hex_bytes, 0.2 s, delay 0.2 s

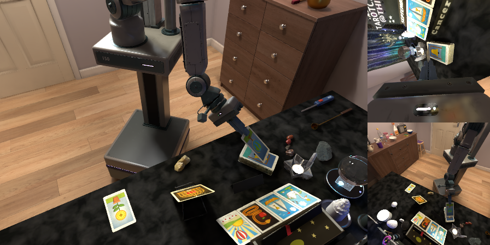R 207 579 551, 70 58 -41, -50 82 29, 0. Camera 692, 0 70 72, 100 0 0

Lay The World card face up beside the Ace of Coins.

7F97FA7FA800800800FFF
